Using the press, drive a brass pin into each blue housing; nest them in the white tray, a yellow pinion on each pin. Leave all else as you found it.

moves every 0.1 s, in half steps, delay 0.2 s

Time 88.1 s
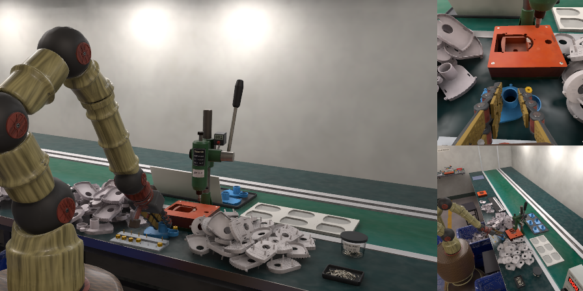C511 R462636624525567569594500467028e418505521

R521418499503504497500
R543406499504508496500
R565404500506514495500
R582410500507516493500
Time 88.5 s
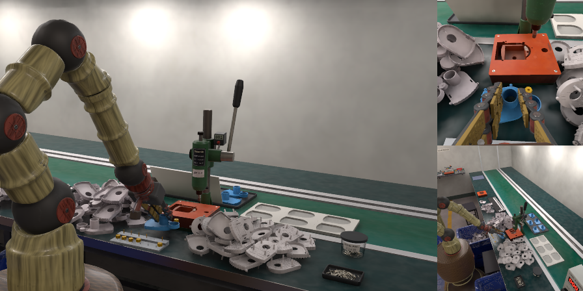C511 R464625624527566570594499465028e415499514

R592418499510516490500
R595418499512516489500
R595418499509518489500
R595418499509518489500
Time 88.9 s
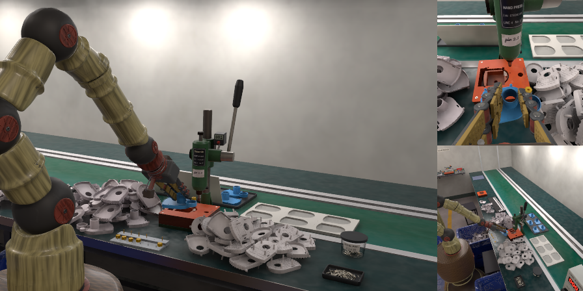C511 R483606624538560570589496455028e414496510

R599422501509516489500
R603428503507514490500
R607436510505514490500
R610442513505514490500
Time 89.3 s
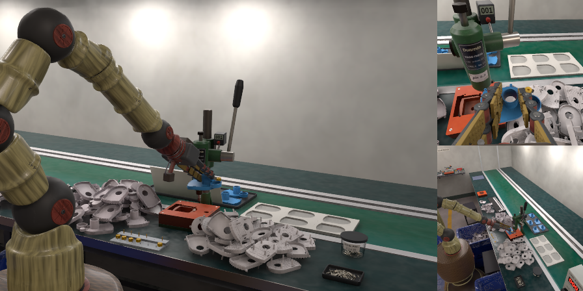C511 R499593625548554569584494446028e415496509

R613450516505514490500
R614458517505512493500
R615468524503510494500
R618474527500510494500
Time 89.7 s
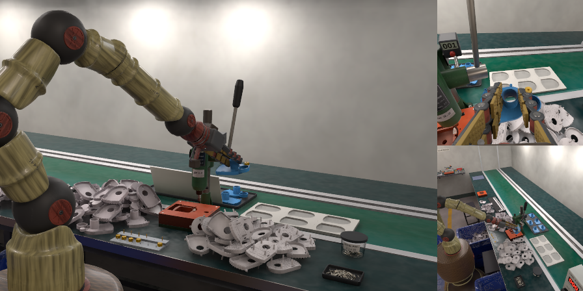C511 R521582629557549565578491438028e422498516

R616484531499508496500
R613488531499508496500
R615494533500506497500
R615494533500506497500
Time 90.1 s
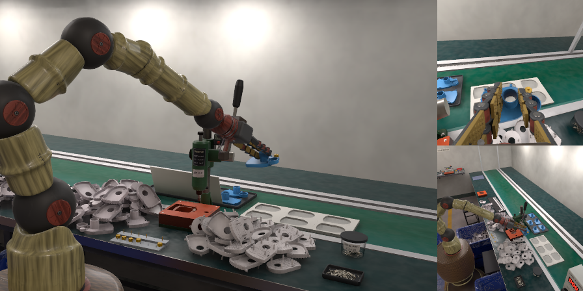C511 R544578635562548561574488434028e435502528

R615498536500506497500
R612500536500504497500
R610510537499502499500
R608522537497500503500
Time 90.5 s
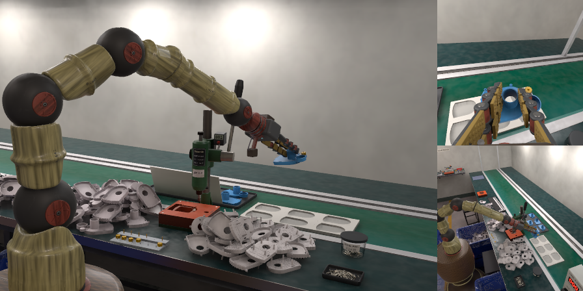C511 R567578643566548558571487431028e451507539

R602542534497498506500
R591556533495496507500
R577574533495494510500
R567584531497492511500
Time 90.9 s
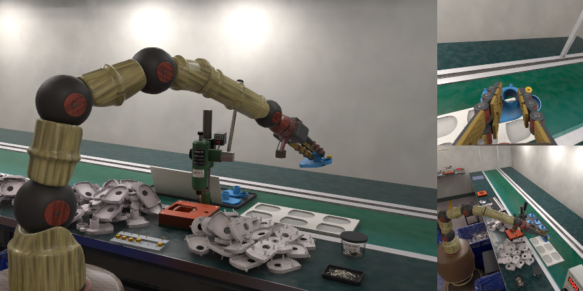C511 R591586651563553556572487431028e468521549

R556598528497490514500
R547602524495490515500
R540598523497492517500
R533592521497492514500
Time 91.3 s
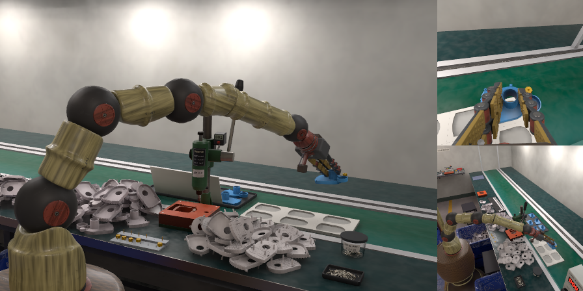C511 R603602656556560558576492436028e483540557

R529586517498492513500
R521586514498494510500
R514572509
R503552506
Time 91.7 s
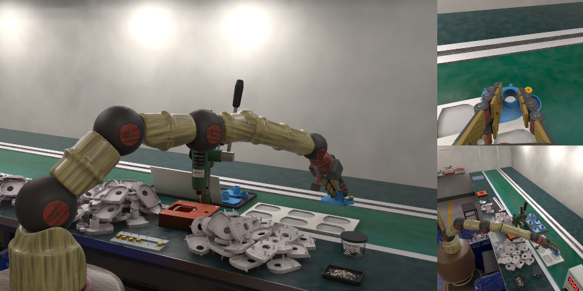C511 R611623661545568559580499440028e494558562

R499524501501500499500
hold
hold
hold
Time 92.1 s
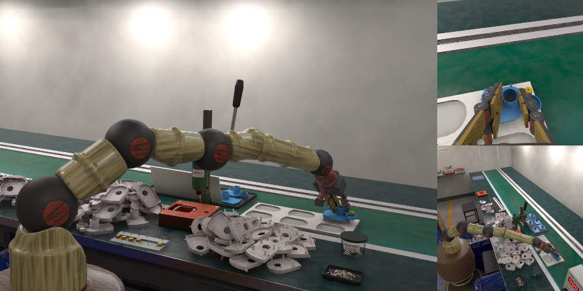C511 R612631662544568559580499440028e496565563

hold
R494498497
R490496498
hold
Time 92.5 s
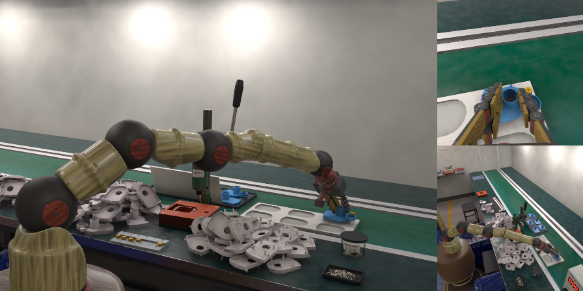C511 R612632662544568559580499441028e496565563

hold
hold
hold
R503504500496500504500
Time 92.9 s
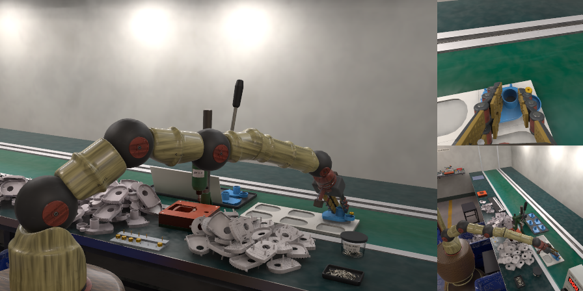C511 R612632662544568559580499441028e495564563

R506510500493500507500
R507512505494500505500
R504506504
R499500501503500497500
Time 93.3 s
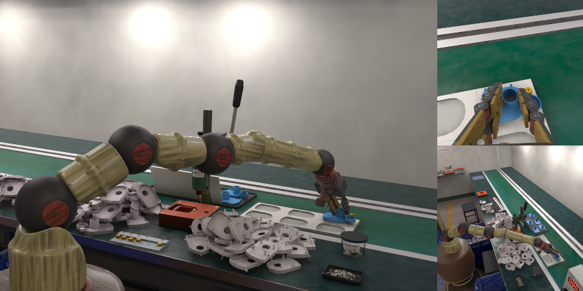C511 R613634662542571556581500441028e498568565

R494500497504500496500
R493500495506500495500
R492502494504500496500
R495502494
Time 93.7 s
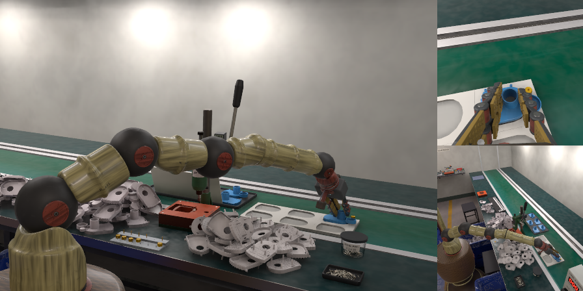C511 R613635663543569558580499441028e498569564

R496500496501500499500
hold
hold
R494498497499500499510
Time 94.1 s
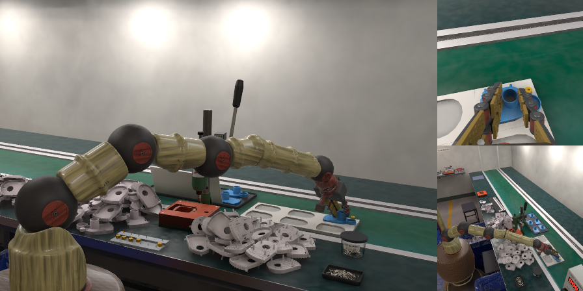C511 R613635662544567559580500440028e497569563

hold
hold
hold
hold
hold
